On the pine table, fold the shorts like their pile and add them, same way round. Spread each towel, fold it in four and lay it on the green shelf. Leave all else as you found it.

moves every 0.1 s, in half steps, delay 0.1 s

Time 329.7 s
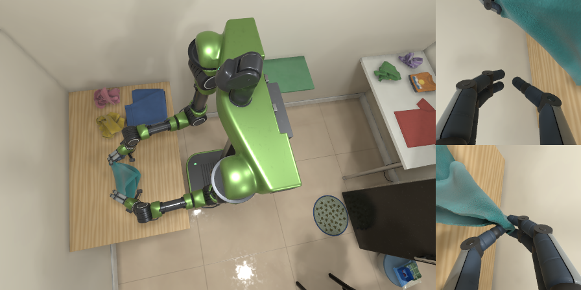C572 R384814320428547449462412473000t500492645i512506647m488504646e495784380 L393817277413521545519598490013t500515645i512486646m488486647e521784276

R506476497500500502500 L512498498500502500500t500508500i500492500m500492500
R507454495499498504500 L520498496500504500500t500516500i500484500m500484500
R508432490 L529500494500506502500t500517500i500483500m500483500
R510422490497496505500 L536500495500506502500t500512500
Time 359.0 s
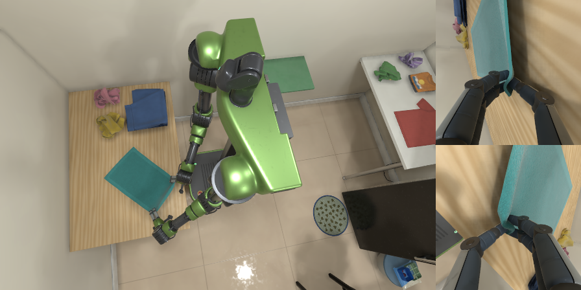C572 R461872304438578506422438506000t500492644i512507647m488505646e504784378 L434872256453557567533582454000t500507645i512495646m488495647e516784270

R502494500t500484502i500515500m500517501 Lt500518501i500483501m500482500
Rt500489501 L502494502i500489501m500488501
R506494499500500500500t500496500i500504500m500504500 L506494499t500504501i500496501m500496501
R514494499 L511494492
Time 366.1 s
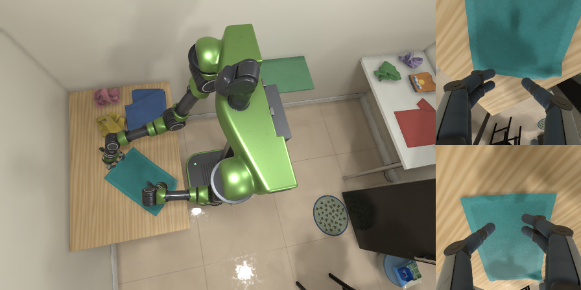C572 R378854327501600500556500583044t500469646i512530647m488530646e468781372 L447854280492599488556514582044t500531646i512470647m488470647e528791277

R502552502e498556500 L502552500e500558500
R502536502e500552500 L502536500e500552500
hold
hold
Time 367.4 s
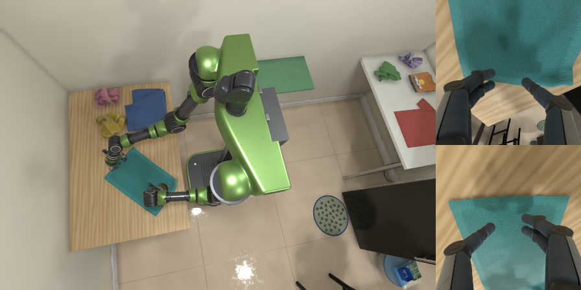C572 R378864327500600500556500583044t500469646i512530647m488530646e468792371 L447864280494599491556511582044t500531646i512470647m488470647e527802277

R500548502 L500546500515500491500
R502548502 L500546500511500494500
R502546502 L502546500509500494500
R502540502 L502542500
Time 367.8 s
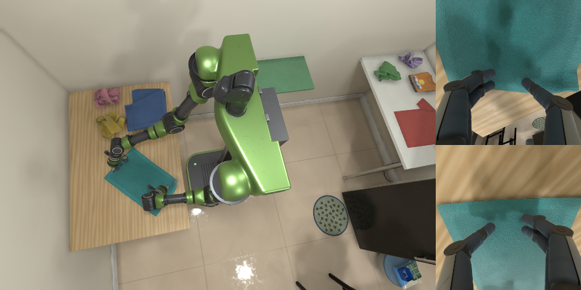C572 R378872327500600500557500582044t500469646i512530647m488530646e466792371 L447872280499600498556502583044t500531646i512470647m488470647e523802277

R502528502 L502530500
hold
R502506502
L502506502
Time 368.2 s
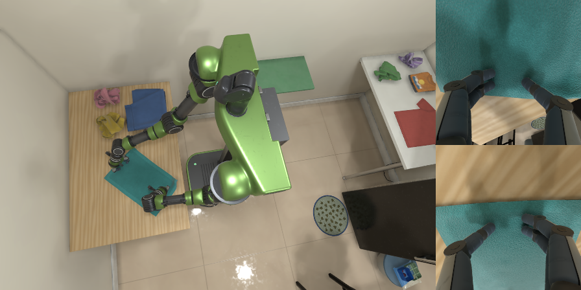C572 R378876327499600500557500582044t500469645i512530646m488530646e464791370 L447876280500600500556500583044t500531645i512470647m488470647e521802277

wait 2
Rt500505500i500495500m500496500 Lt500495500i500505500m500505500
hold
Li500505500m500505500
Rt500505500i500495500m500496500 Lt500495500i500505500m500505500
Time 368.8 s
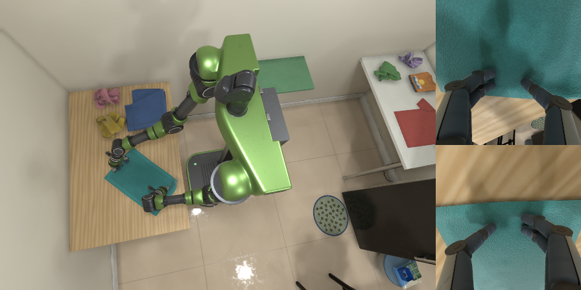C572 R378876327499600500557500582041t500471645i512529646m488529646e464790370 L447876280500600500556500583042t500530645i512471647m488471647e520802277

Rm500496500 Lt500495500i500505500m500505500
Rt500505500i500496500m500496500 Li500505500m500505500
Rt500505500i500496500m500496500 Lt500495500i500505500m500505500
Ri500496500m500496500 Li500505500m500505500
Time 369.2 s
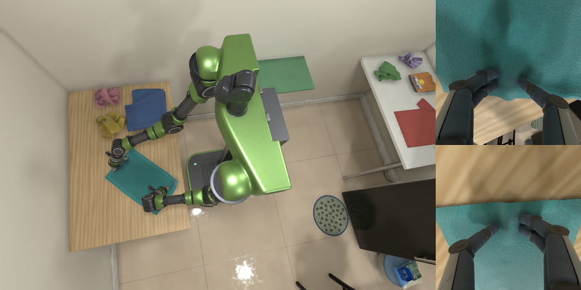C572 R377876327499600500557500582031t500477645i512524646m488524646e464790370 L446876281500600500556500583030t500524645i512477647m488477646e520802277

Rt500505500i500496500m500496500 Lt500496500i500505500m500505500
Rt500505500i500496500m500496500 Lt500496500i500505500m500504500
Ri500496500 Lt500496500i500505500m500504500
Rt500505500i500496500m500496500 Lt500496500i500505500m500504500
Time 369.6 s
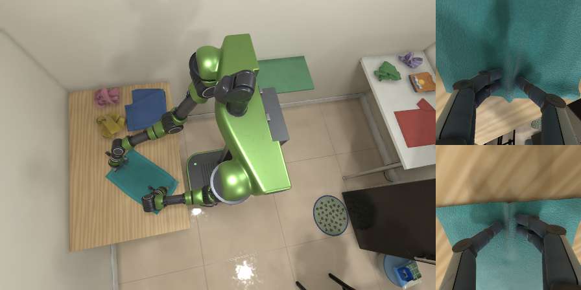C572 R377876327499600500557500582021t500482645i512520646m488520646e464790370 L446876281500600500556500583020t500520645i512483647m488482646e520802277

Lt500496500i500505500m500504500
Rt500504500i500496500m500496500 Lt500496500i500505500m500504500
Rt500504500 Lt500496500i500505500m500504500
Rt500504501i500496501m500497501 Lt500496500i500505500m500504500
Rt500504501m500497501 Lt500496501i500505500m500504501
Rt500505500i500496500m500496500 Lt500496501i500505500m500504501
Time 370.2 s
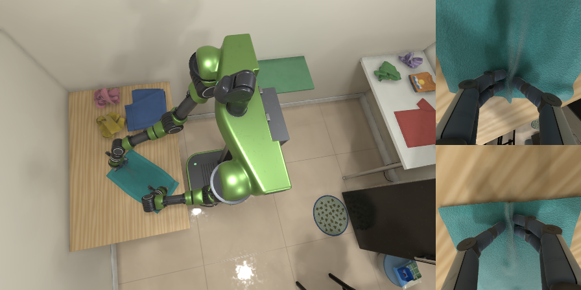C572 R377876327499600500557501582011t500487645i512515646m488516646e464790370 L446876281500600500556500583010t500515645i512488647m488488646e520802277

Rt500506500i500494500m500495500 Lt500498500i500506500m500504500
Rt500507499m500495500 Lt500501500i500506500m500506500
Rt500501499i500494500m500495500 Li500507499m500506499
Ri500493499m500494499 Li500507499m500506500
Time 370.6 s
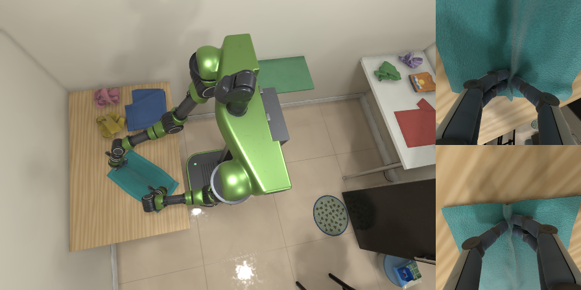C572 R377875327499600500557501582004t500491646i512512647m488513647e464790370 L446876280499600500556500583005t500514646i512493648m488492647e520802277

Ri500493499m500493499 Li500507499m500506500
Ri500493499 Li500502499m500506500
Rt500506498i500495498m500495498 Lt500493498i500506498m500505498
Rt500519491i500486493m500487494 Lt500481491i500515492m500513492
R504508499t500529483i500478488m500478489 Lt500470484i500524487m500521487
Rt500532480i500475486m500475487 Lt500468480i500526484m500524485
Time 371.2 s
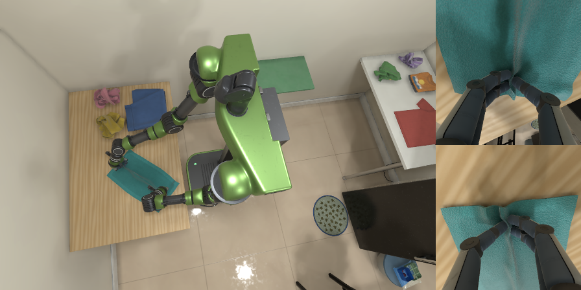C572 R377876328499600500557500582001t500490646i512507647m488510647e464790370 L446876280500600500556500583001t500514645i512496647m488497646e520802277

Rt500531480 Lm500523486
Lt500469481
Ri500476487
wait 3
R504492499 L504490499496500503500
R502478498 L504476497491500506500
R499462496494500503500 L501462496482500512500
R497450493489500508500m500476487 L498452492473500517500t500470482m500522487
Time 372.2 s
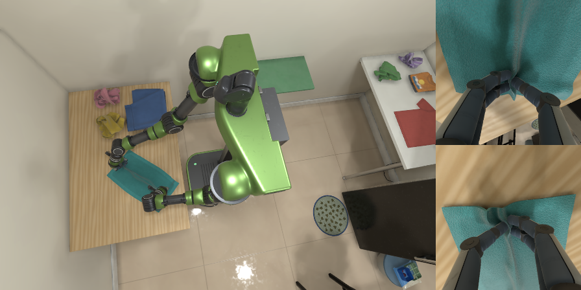C572 R378875327500600500557500582000t500492645i512507646m488509646e464791370 L446875280498600498556502583000t500513644i512497647m488498645e522802277

R494444489484500511500 L496448489468500523500
R489444484482500512500 L493446483464500525500
R484444479480500512500 L490444478464500525500
R481446477482500512500 L485444474466500523500
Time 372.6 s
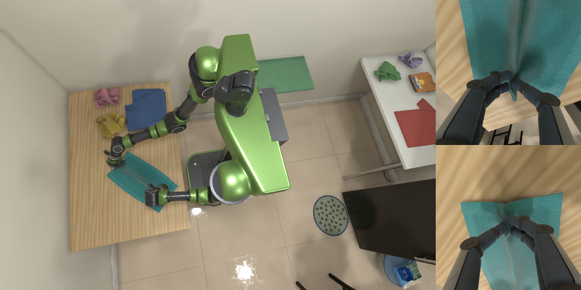C572 R376867325495600493556509582000t500492645i512507646m488509646e468793372 L446867278488598483555521581000t500512644i512497647m488498645e529802278

R481446475484500511500 L487446474469500520500
R481446473487500509500 L485448474475500517500
R481448473489500508500 L486452472480500514500
R483452473491500506500 L485454472482500512500
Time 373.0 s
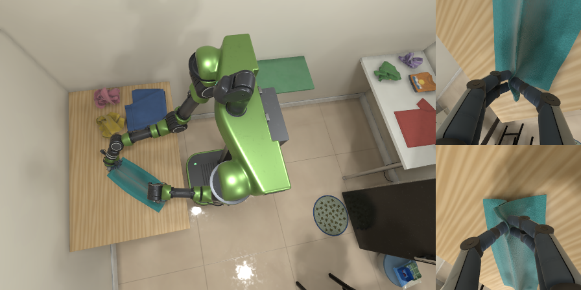C572 R373859321489598484556519581000t500492645i512507646m488509646e470794373 L443858274477591466551541576000t500512644i512497647m488498645e533802277

R483456475493500505500 L485458474483500509500
R485462476493500505500 L485462476485500509500
R489472484 L491474483
hold
